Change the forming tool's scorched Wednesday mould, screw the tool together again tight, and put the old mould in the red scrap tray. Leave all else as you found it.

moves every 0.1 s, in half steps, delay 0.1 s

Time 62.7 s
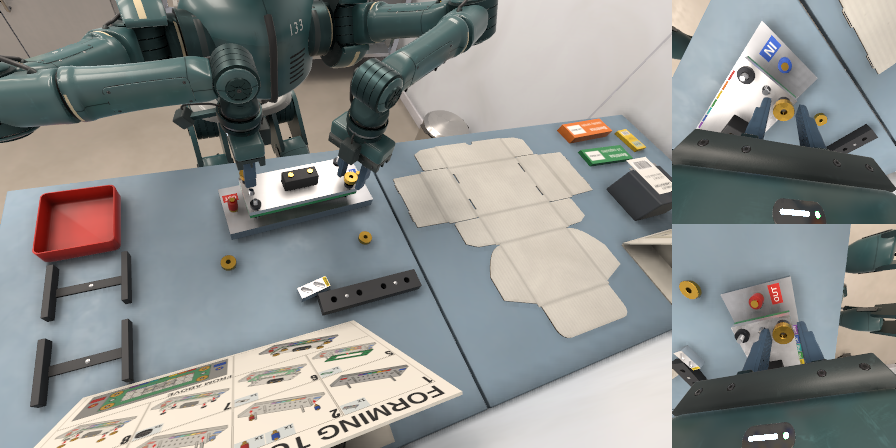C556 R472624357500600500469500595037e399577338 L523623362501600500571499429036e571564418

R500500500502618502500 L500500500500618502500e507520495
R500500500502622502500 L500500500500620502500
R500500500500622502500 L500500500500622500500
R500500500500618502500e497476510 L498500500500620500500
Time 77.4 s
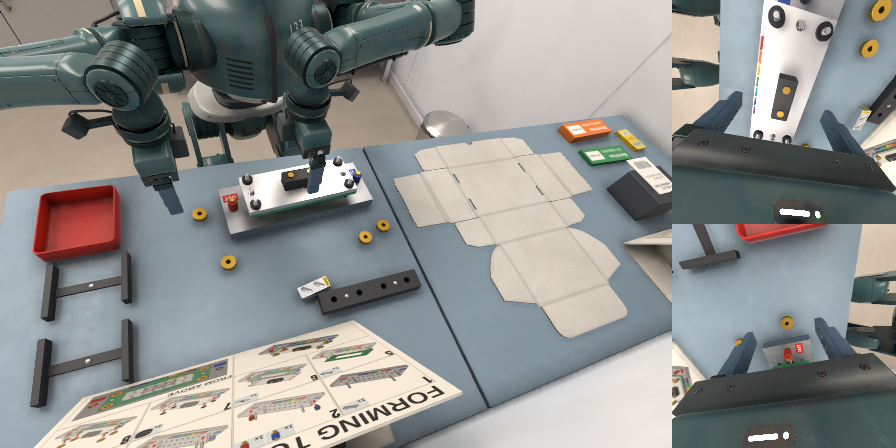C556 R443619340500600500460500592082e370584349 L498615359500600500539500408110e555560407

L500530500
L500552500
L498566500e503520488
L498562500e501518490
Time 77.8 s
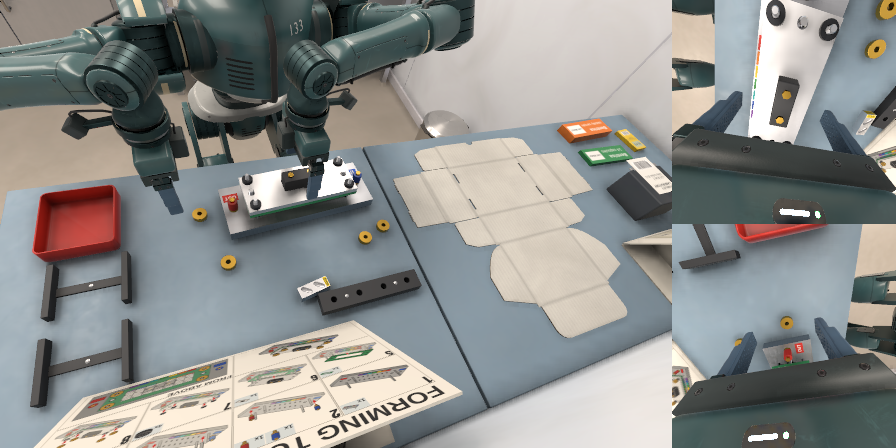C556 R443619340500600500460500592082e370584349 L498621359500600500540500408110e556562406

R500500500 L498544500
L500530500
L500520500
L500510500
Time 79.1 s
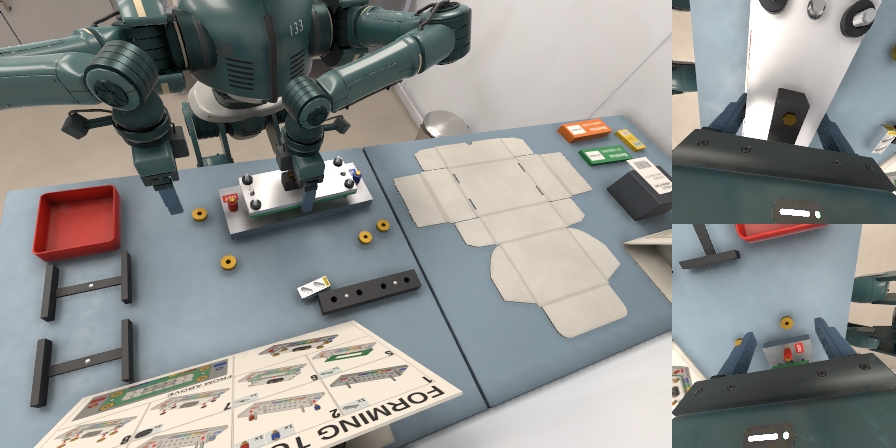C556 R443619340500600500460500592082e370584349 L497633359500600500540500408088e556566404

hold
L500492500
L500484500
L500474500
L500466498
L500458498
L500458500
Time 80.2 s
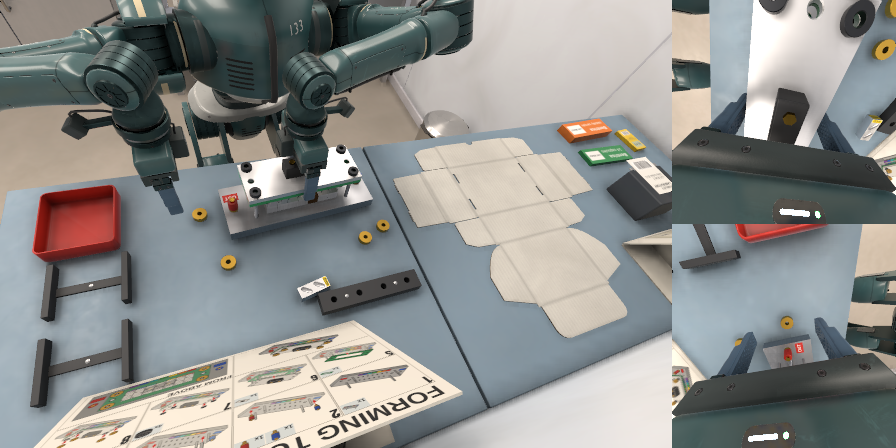C556 R443619340500600500460500592082e370584349 L498623359500600500540500408088e556562406

R513500505 L536474512
R527500509 L555486520
R550498518 L572494528e554500546
R569498526 L580494531e559502554
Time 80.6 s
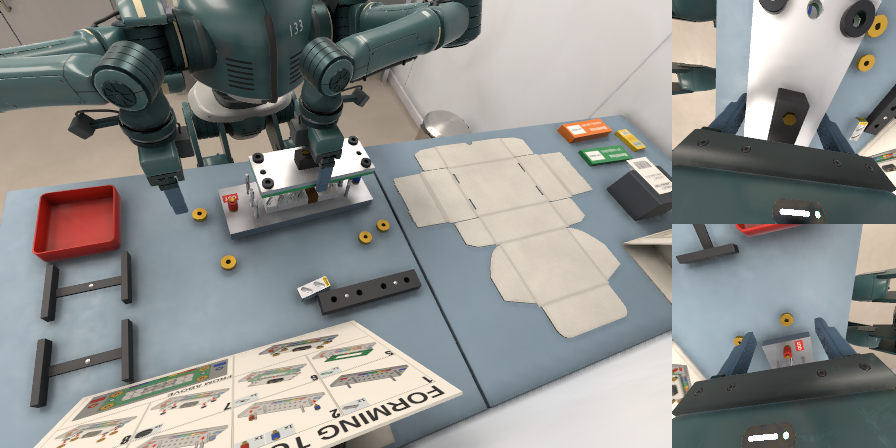C556 R446619341500600500460500592082e373584348 L505618361500600500540500408088e561561411

R580500529 L582494533e557506558
R584500529 L584494533e555510560
R584500531 L584494533e551514561
R586498530 L584492533e548514563
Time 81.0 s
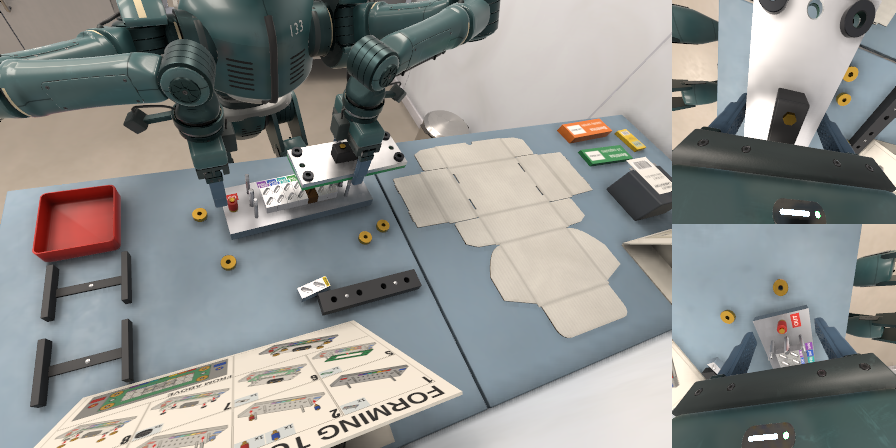C556 R462619347500600500460500592082e388579341 L523618368500600500540500408088e574563423

R584500529 L582494533e542514564
R586500530 L584494531e540518564
R584502531 L584494533e533520561
R584504531502500500500 L580492531e529520561
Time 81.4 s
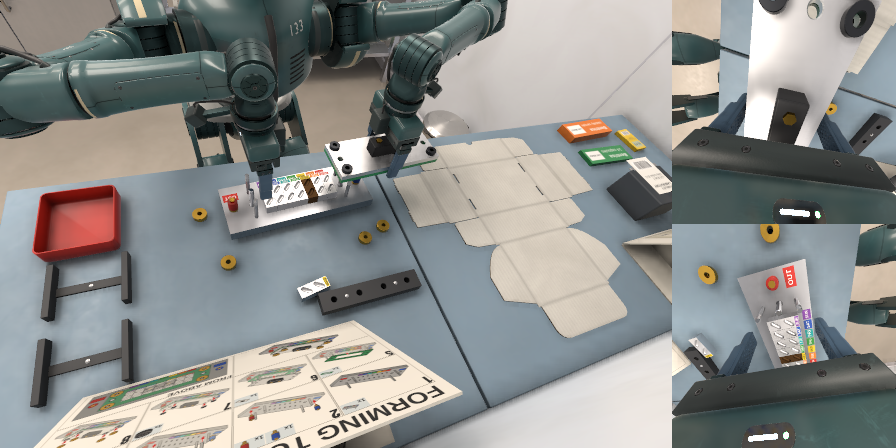C556 R481619353500600499460500592082e407574337 L541618375500600500540500408088e584567437

R578512529 L570492528e522518552
R572520528 L557492522e515512543
R553520522 L540494514
R532514514 L523494507
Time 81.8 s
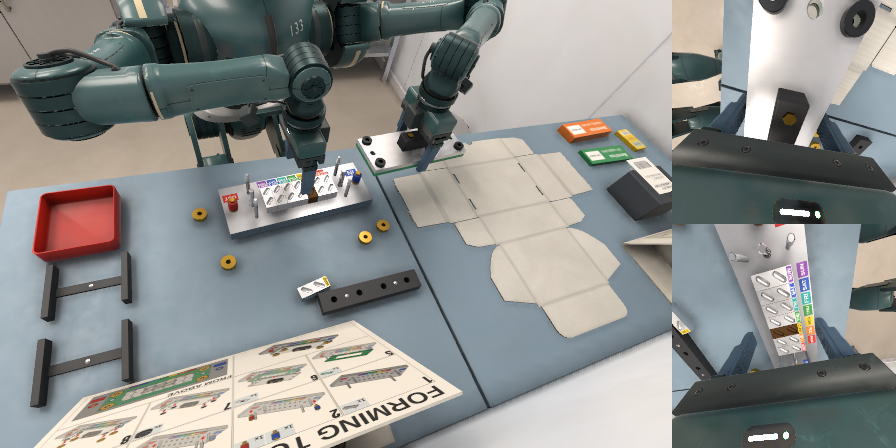C556 R498622360499600500460500592082e426573338 L557618382500600500540500408088e589571449

R513506507 L509494505
hold
L498492500
hold
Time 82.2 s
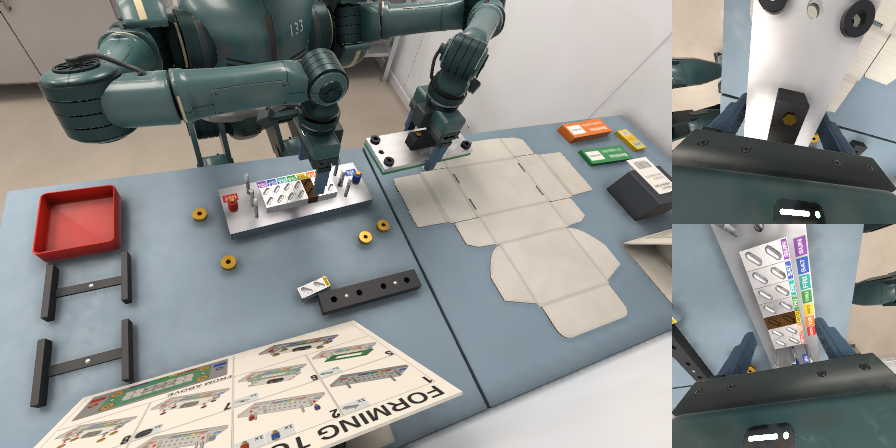C556 R502624362500600500460500592082e430574338 L560619383500600500540500408088e590572451

R500500500
hold
hold
L498492502
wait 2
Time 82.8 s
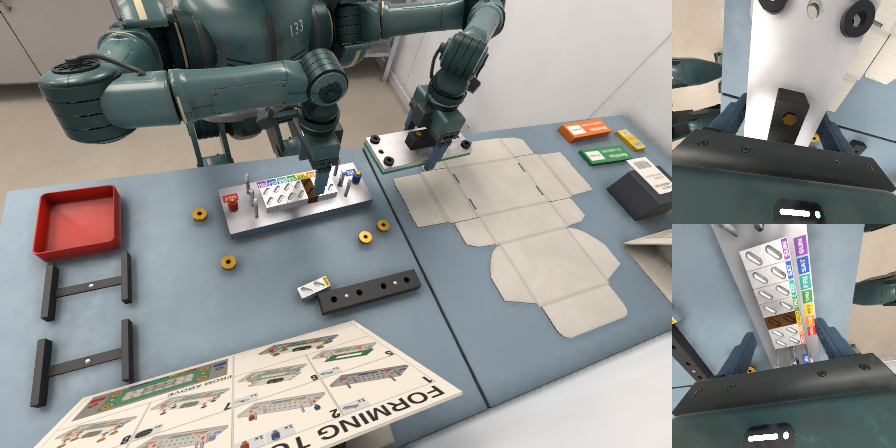C556 R502624362500600500460500592082e430574338 L560618383500600500540500408088e589572451

L498494500
hold
R498504500500500500497
R498512498
R498528498500500500497
R498542498
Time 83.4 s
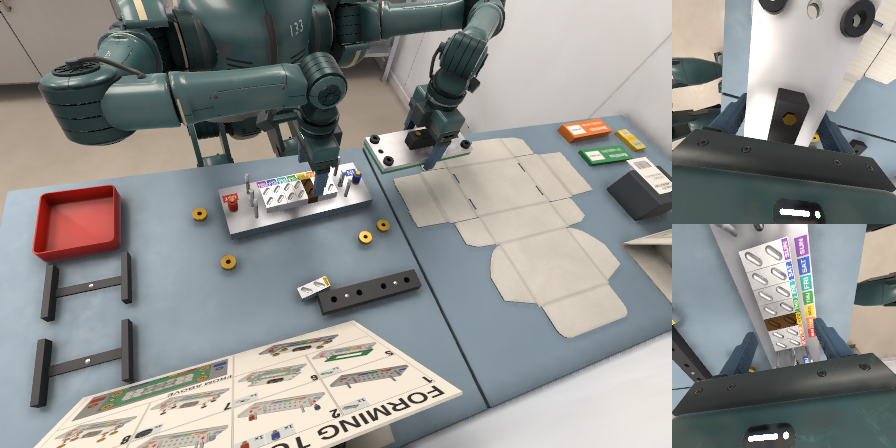C556 R502626361500600500460500592076e430574338 L559618383500600500540500408088e589572451

R498546498500500500497
R498538500
R498528500
R500520500
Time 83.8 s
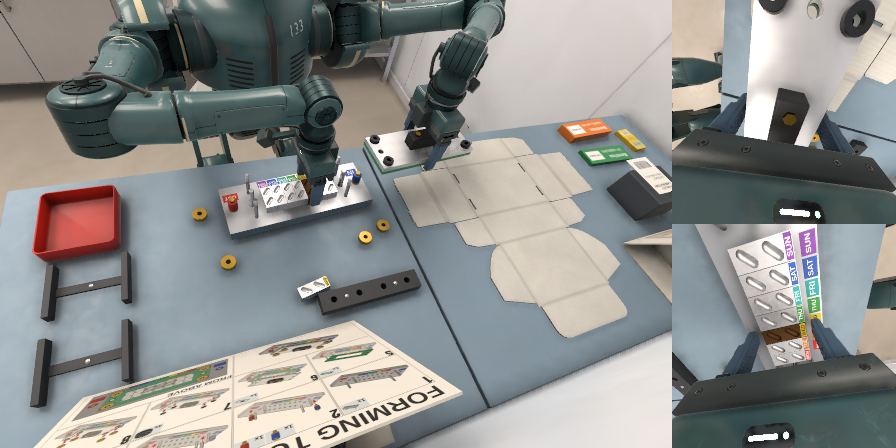C556 R502634361500600500460500592073e430579337 L559618383500600500540500408088e589572451

R500512500
hold
hold
R498500500498500498470
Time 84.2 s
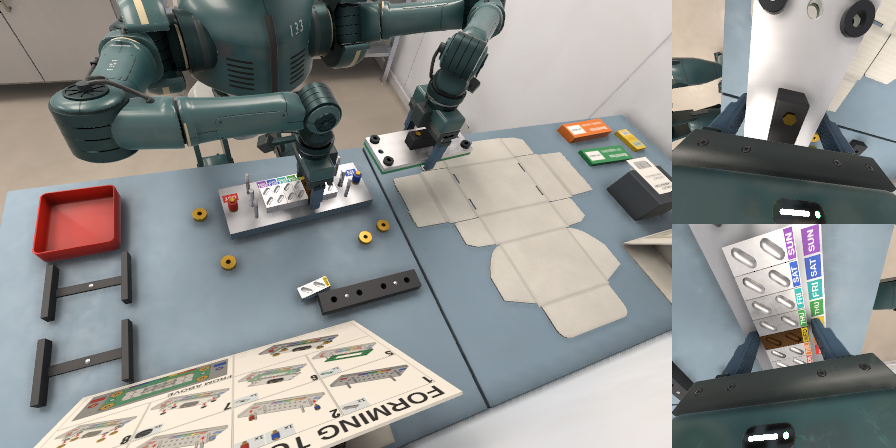C556 R502637361500600500460500592073e430580336 L559618383500600500540500408088e589572451

hold
R500498500500500500500
hold
hold
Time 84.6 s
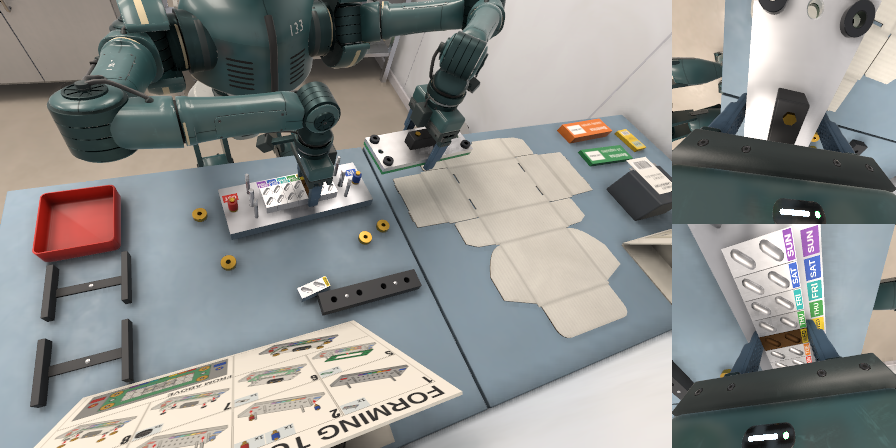C556 R502637361500600500460500592058e430580336 L559618383500600500540500408088e589572451

hold
R500490500
R500480500
R500474500
R498472498
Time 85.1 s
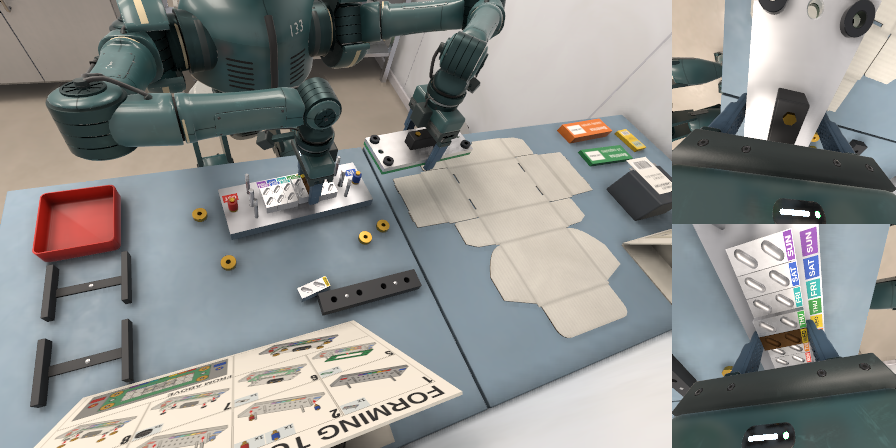C556 R502634361500600500460500592058e430579337 L559618383500600500540500408088e589572451

R495466493
R490460481
R481472456e470486499
R472490431
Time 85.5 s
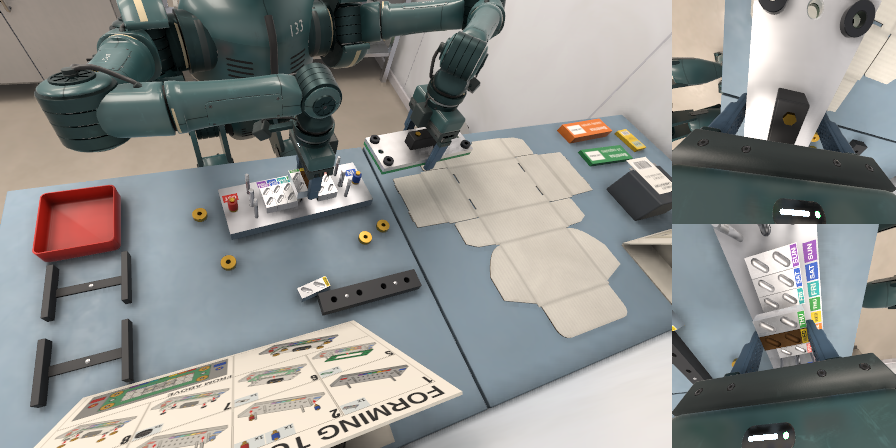C556 R501627358500600500460500592058e428577337 L559618383500600500540500408088e589572451

R466498417
R464500412
R463500410
R463500410
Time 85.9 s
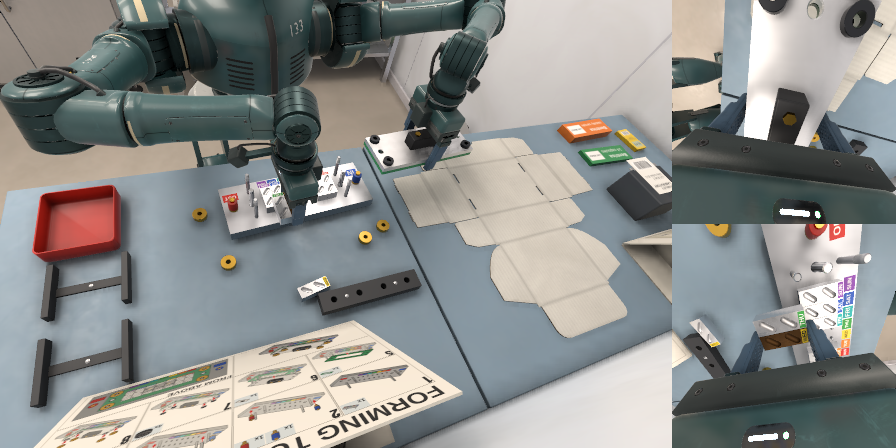C556 R494627340500600500460500592058e419578336 L559618383500600500540500408088e590572451

R463502410498500500500
R466508417
R474530435
R483550460
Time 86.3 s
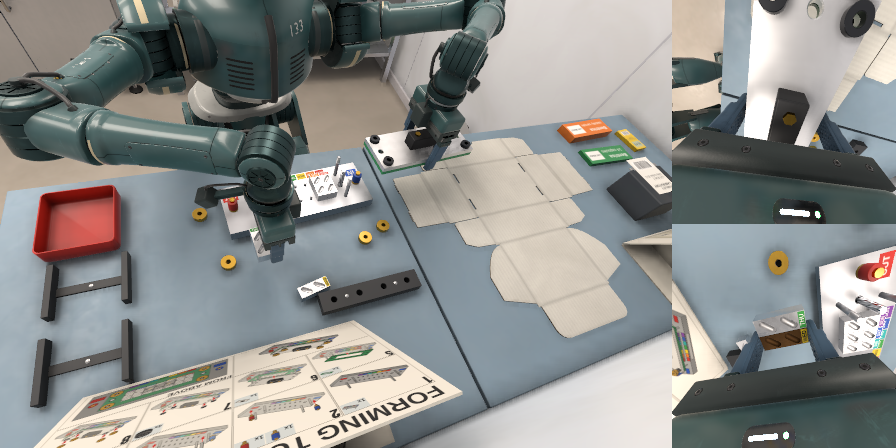C556 R486628321500600500460500592058e412581335 L559618383500600500540500408088e590572451

R492560481 L500494500
R497556494
R500542500
R500526502
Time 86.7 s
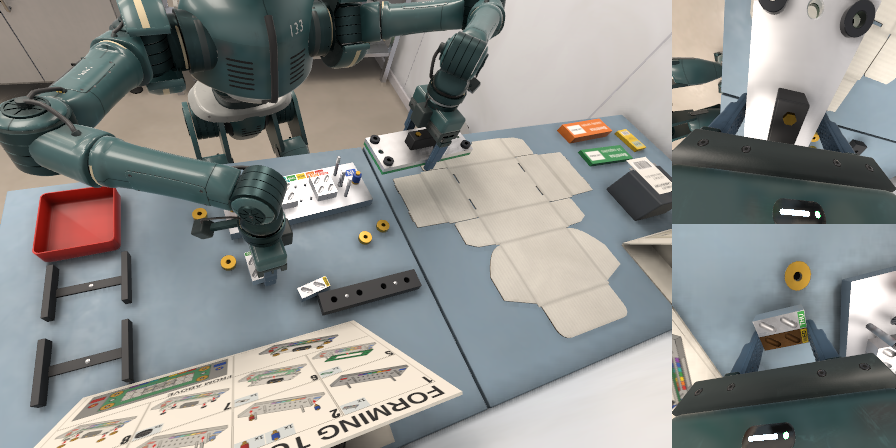C556 R485641317500600500460500592058e411587334 L560618383500600500540500409088e589572451

R498510502
hold
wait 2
R500502500500500500514
hold
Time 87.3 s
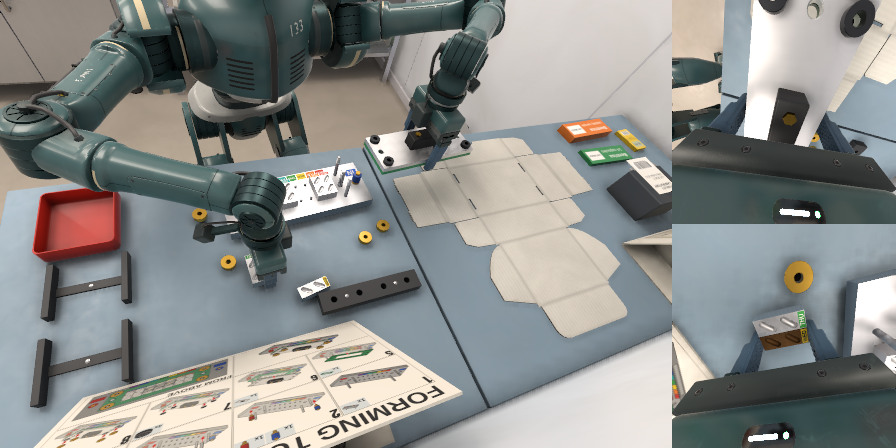C556 R485643317500600500460500592058e411588334 L560618383500600500540500408088e589572451

hold
hold
R500494502
R500486502
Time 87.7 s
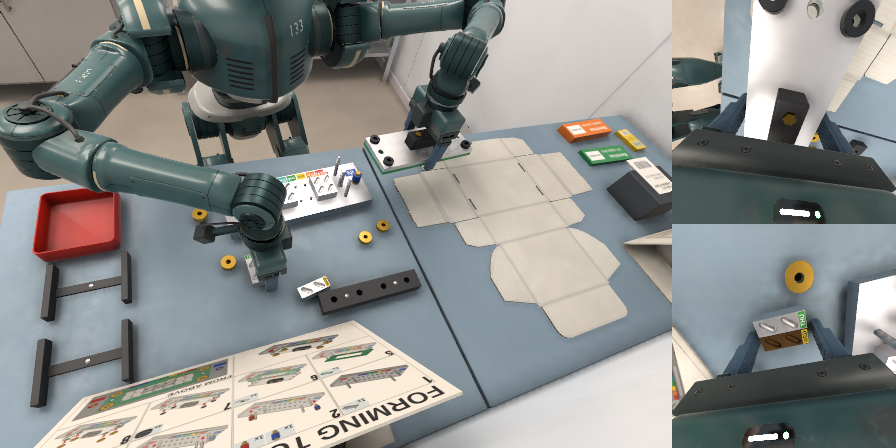C556 R485643317500600500460500592072e411588334 L560618383500600500540500408088e590572451

R500470500e498478504
R498452500
R502438500500512500503
R510432497500534500500
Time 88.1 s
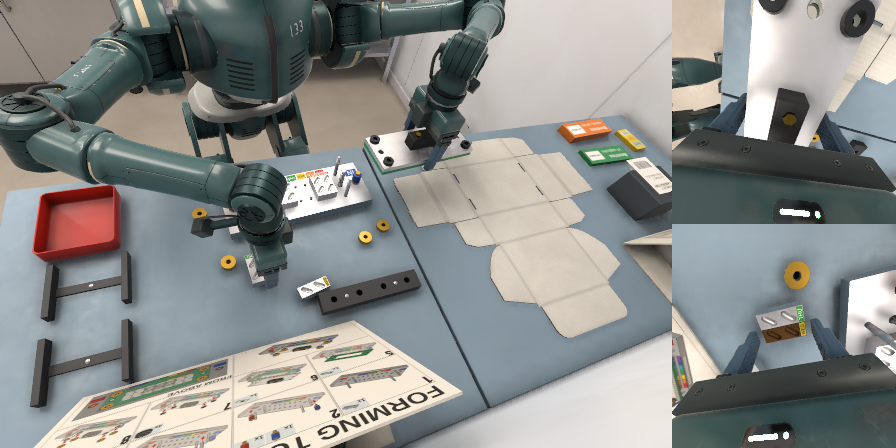C556 R485637317500600500460500592072e411585334 L560618383500600500540500409088e589572451

R525442489500558500500
R544460483502578500500
R562482477502590500504
R573502471502594502500
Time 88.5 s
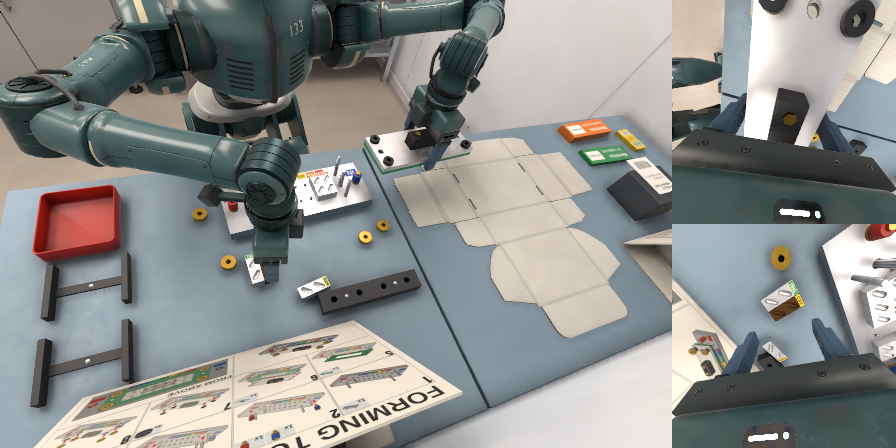C556 R490625315500600500499500600075e418579335 L559618383500600500540500408088e589572451

R569518472500594502500
R556530477500592502500
R538532483500584500503
R523524491500570500500
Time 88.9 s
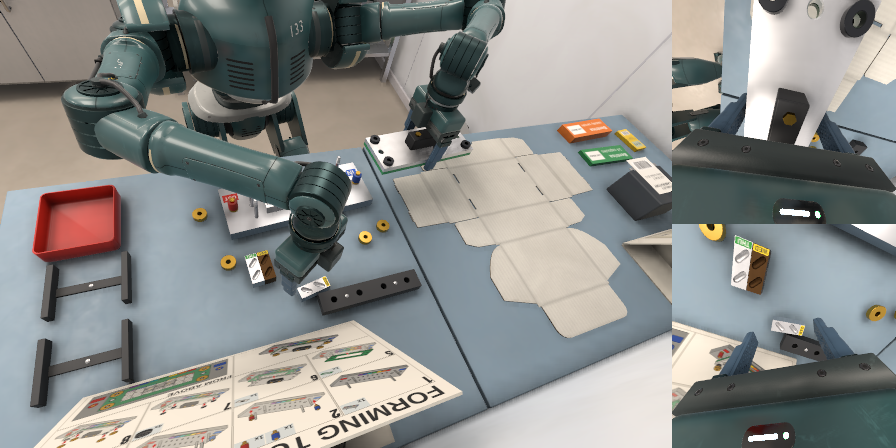C556 R505628310499600500564500577079e435580338 L560618383500600500540500408088e589572451

R512516497500548500500
hold
R500500500498504500500
hold
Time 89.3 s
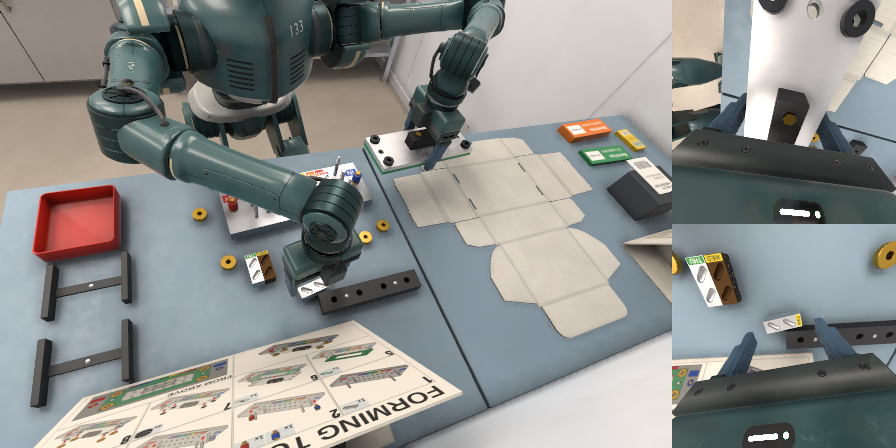C556 R508632309500600500587500550082e439581338 L560618383500600500540500408088e589572451

R500498500500500500500
hold
hold
R498514500500500498496
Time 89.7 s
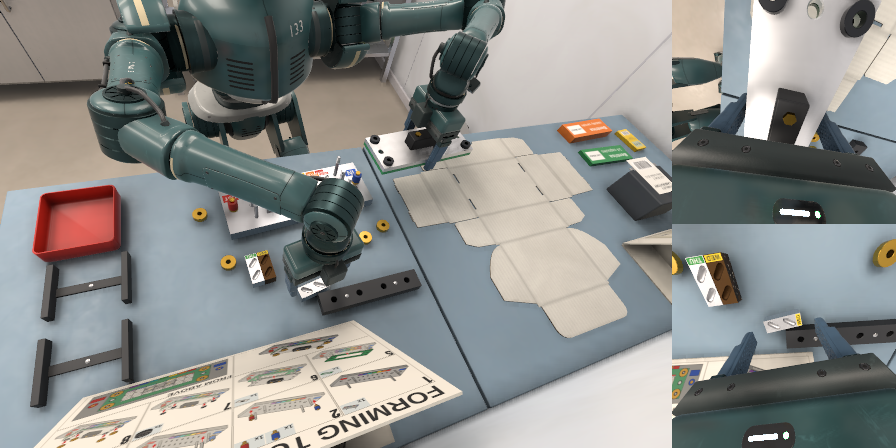C556 R508631309499600500587501549082e439581339 L560618383500600500540500408088e589572451

R496528500500498498492
R496540500
R496544500
R498536500
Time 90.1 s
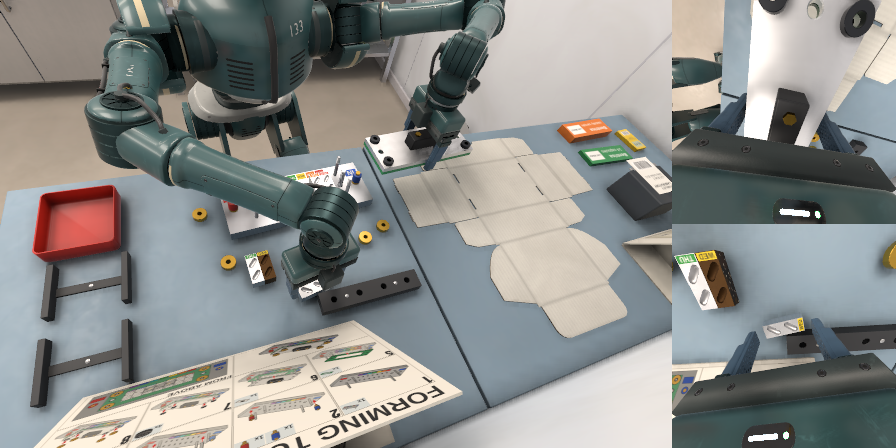C556 R508637309500600500587500550074e438584338 L560618383500600500540500408088e589572451

R498524500
R500510500
hold
R500500500
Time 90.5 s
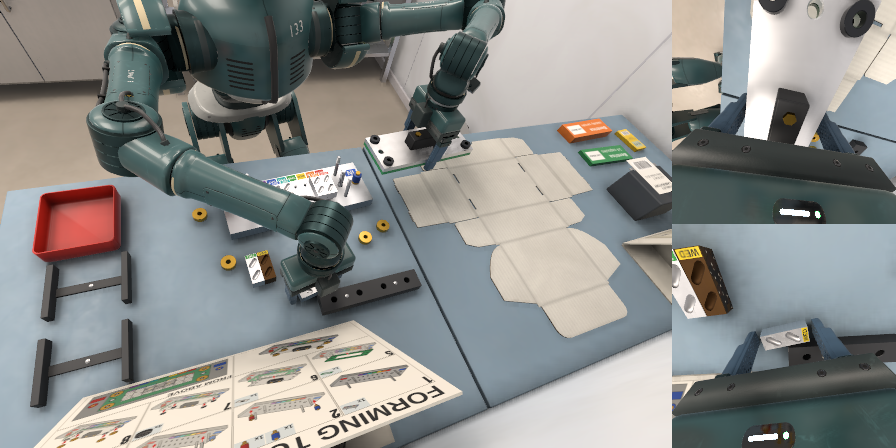C556 R508642309500600500586500550074e437587337 L560618383500600500540500408088e589572451

R500500500500500500469
hold
hold
hold
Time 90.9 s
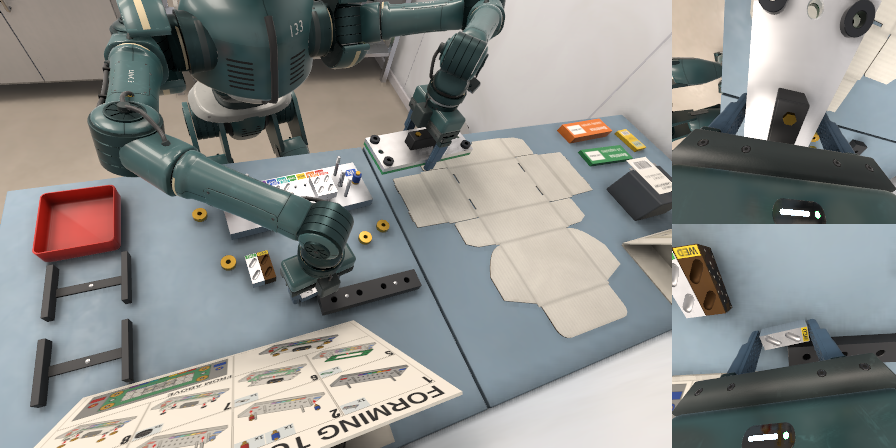C556 R508643308500600500586500550059e437587337 L560618383500600500540500408088e589572451

hold
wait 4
R498498502
hold
hold
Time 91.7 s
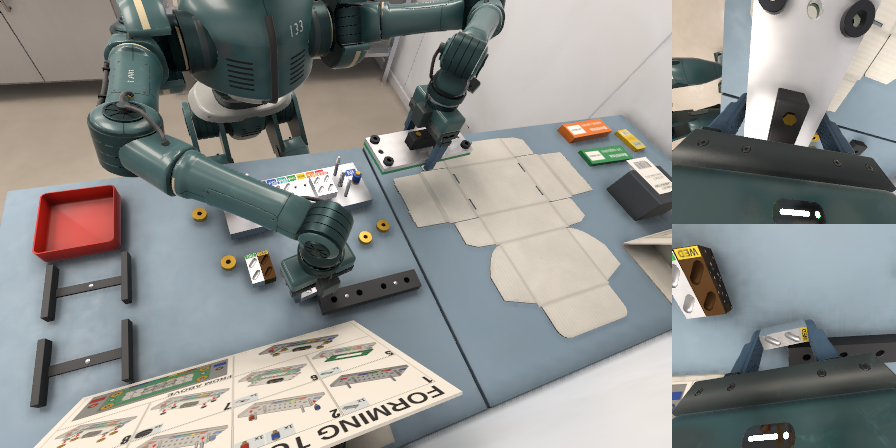C556 R508643309500600500586500550057e437587337 L560618383500600500540500408088e589572451

hold
R498488500
R498476502500498500500
R500454502500484500500
R501436508500468500500
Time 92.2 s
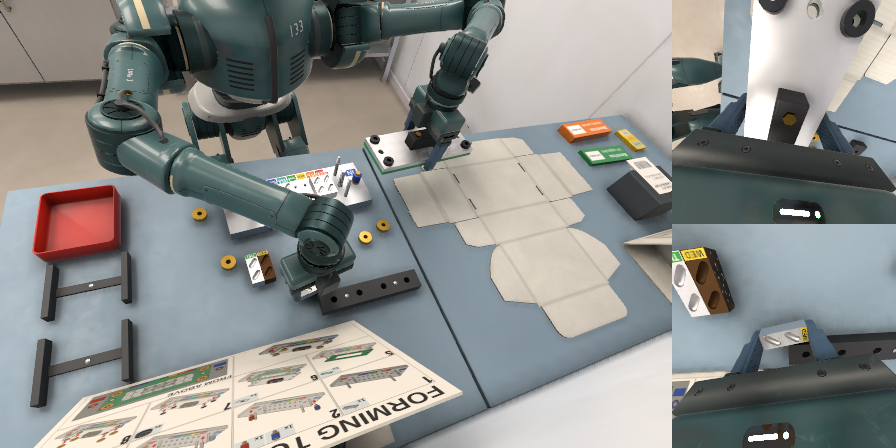C556 R507640309500600500586500551057e437585337 L560618383500600500540500408088e589572451

R497438527500452498500
R494450549500442498500
R490470572500438500500e470472499
R490488588500438500500e470480497
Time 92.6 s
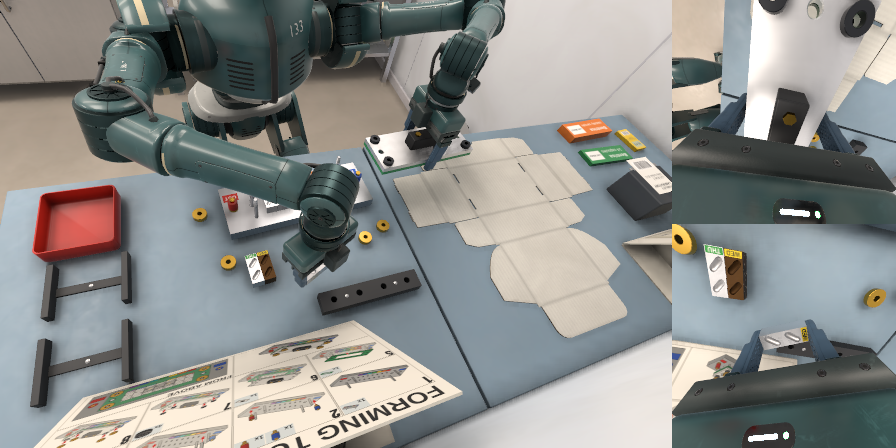C556 R507628314501600500565500576057e435580338 L560618383500600500540500408088e589572451

R491498594500438500500
R491498594500438500500
R491498594500438500500
R491498596500438498500
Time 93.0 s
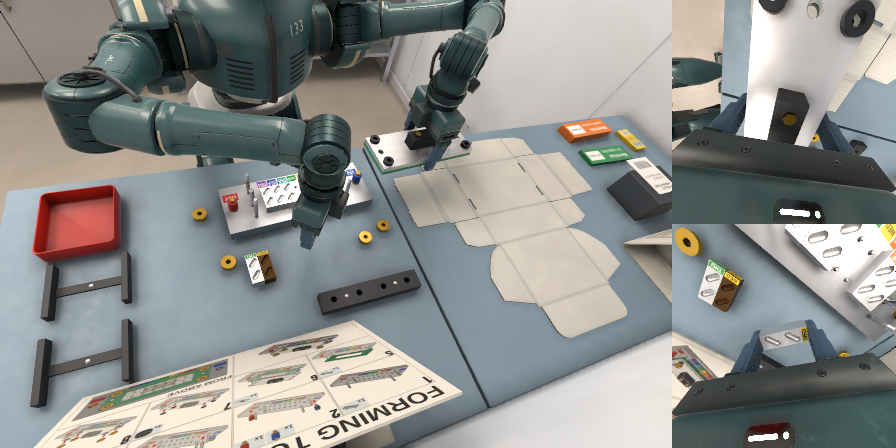C556 R505627333500600500524500597057e429577337 L560618383500600500540500408088e589572451

R491498594502438498500
R490500592502440500500
R491504578500450500500
R493508559500462500500
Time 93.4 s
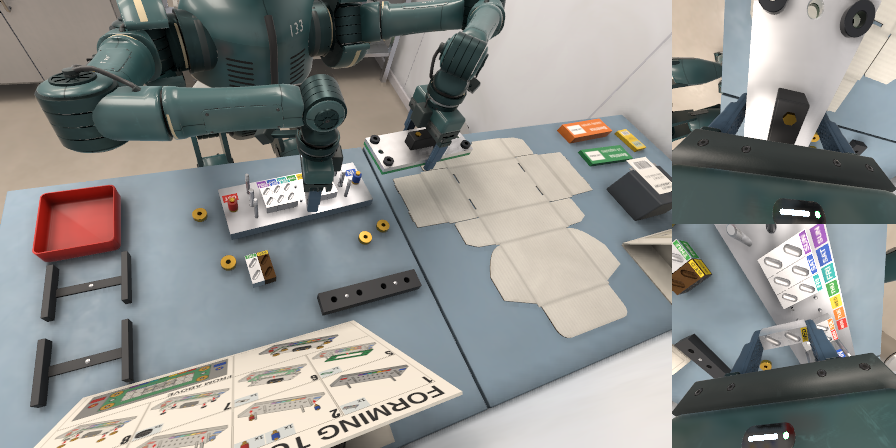C556 R503627353500600500478500597057e428577337 L560618383500600500540500409088e589572451

R496514535500478500500
R499518512
R498512502
hold
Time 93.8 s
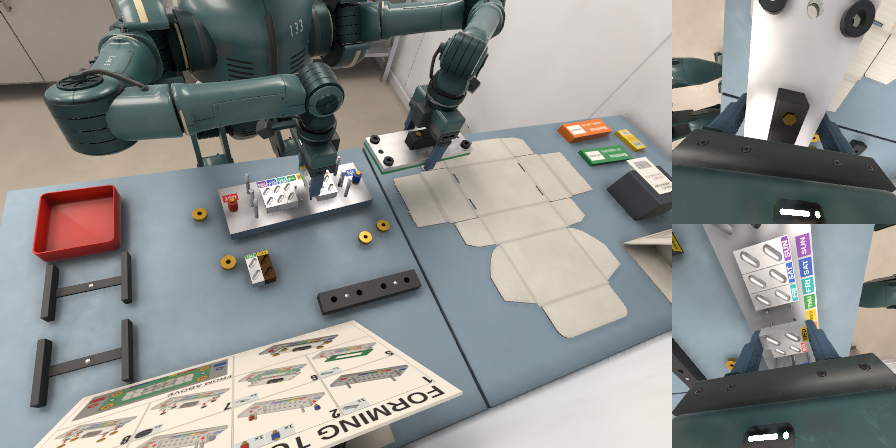C556 R502630362500600500460500592057e430578337 L560618383500600500540500408088e589572451

R500498500
hold
hold
hold
R502502500503500494500
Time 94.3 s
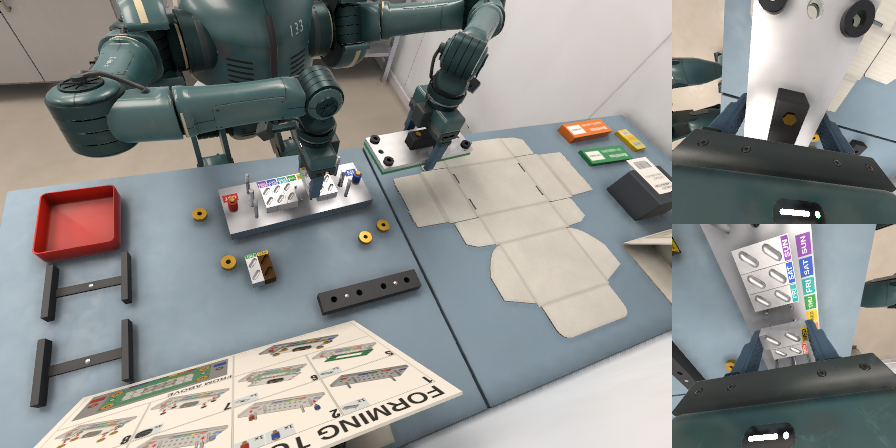C556 R502630362500600500460500592057e430578337 L560618383500600500540500408088e589572451

R502504498505500489500
R502504498505500487500
R502504500505500489500
R500504502
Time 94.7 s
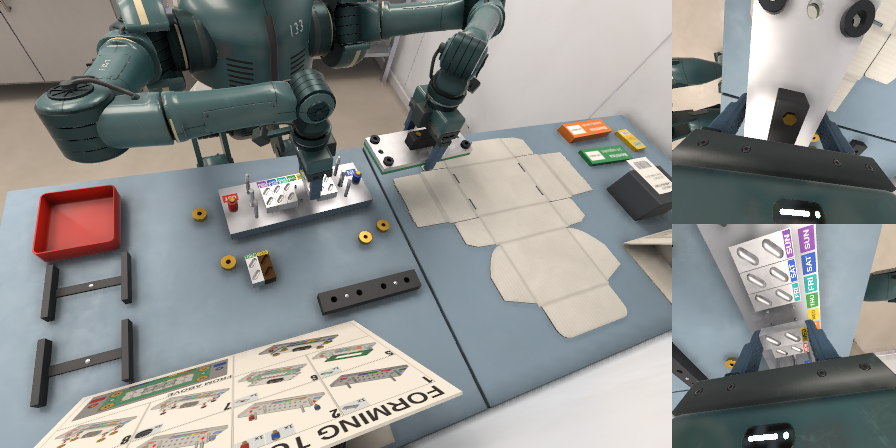C556 R502631361507600503460500592057e427580336 L560618383500600500540500408088e589572451

R498506500
R496504498
R494502499
R494502499
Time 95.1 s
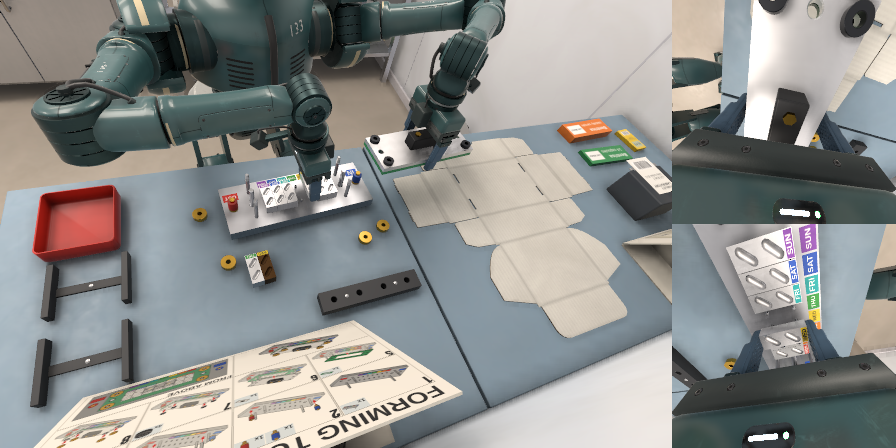C556 R502632361509600504460499592057e425582335 L560618383500600500540500408088e589572451

hold
R498502500498500502500
R500502502496500504500
R500504502497500508500
